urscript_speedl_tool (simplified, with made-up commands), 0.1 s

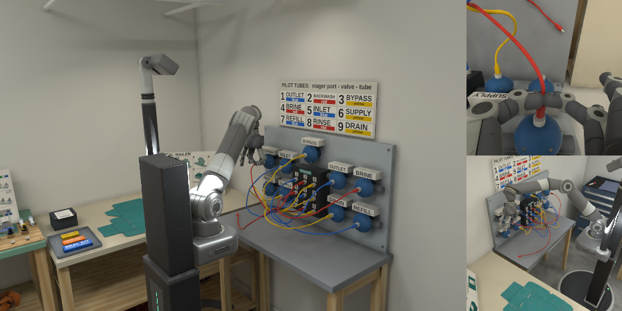R 108 524 1968, 6 100 4, -59 0 81, 0, tips 0 -12 157, 30 94 176, 0 6 159, -30 95 177. Base. Camera 810, -1 23 97, 100 4 0

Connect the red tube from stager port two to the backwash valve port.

speedl(in_tool([-0.013, -0.002, 0.008, 0.00, 0.00, 0.00]), a=5)
rq_move(255)
set_thumb([0.000, 0.000, 0.000])
set_index([0.000, 0.000, 0.000])
set_middle([0.000, 0.000, 0.000])
set_ring([0.000, 0.000, 0.000])
set_base([0.000, 0.000, 0.00])
